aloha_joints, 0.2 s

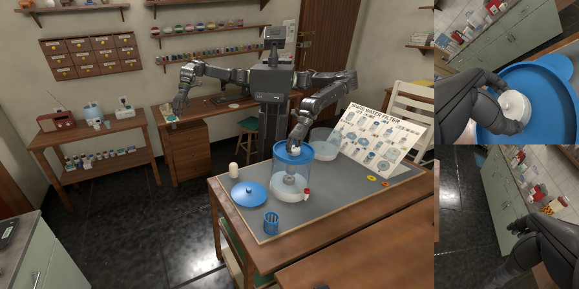R joints 125 57 -118 84 -88 60 -153, 610 -355 1133, 1 0 -100, 100 0 1, 81, tips 13 -10 103, 18 89 104, 3 90 105, -11 90 102, -24 88 86. L joints 109 45 -116 84 95 -45 16, 633 219 1023, -2 1 -100, -92 39 2, 50, tips 12 -6 105, 19 -68 105, 5 -70 105, -8 -34 48, -18 -34 44. Torso joints 723. Base. Camera 1527 265 1570, -77 -37 -52, -39 92 -7
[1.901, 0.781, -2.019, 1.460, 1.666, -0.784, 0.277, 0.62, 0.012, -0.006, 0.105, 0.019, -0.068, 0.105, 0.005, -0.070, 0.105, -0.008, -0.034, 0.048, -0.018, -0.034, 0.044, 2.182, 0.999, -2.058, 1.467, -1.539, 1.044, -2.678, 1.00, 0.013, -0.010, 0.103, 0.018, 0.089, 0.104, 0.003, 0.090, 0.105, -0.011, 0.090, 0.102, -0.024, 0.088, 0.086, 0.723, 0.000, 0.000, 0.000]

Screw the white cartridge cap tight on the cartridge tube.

[1.695, 0.752, -1.748, 1.183, 2.088, -1.003, -0.694, 0.44, 0.015, -0.042, 0.096, 0.018, -0.051, 0.102, 0.005, -0.052, 0.101, -0.008, -0.034, 0.048, -0.018, -0.034, 0.044, 2.179, 0.995, -2.058, 1.460, -1.537, 1.044, -2.681, 1.00, 0.013, -0.010, 0.103, 0.018, 0.089, 0.104, 0.003, 0.090, 0.105, -0.011, 0.090, 0.102, -0.024, 0.088, 0.086, 0.722, 0.000, 0.000, 0.000]
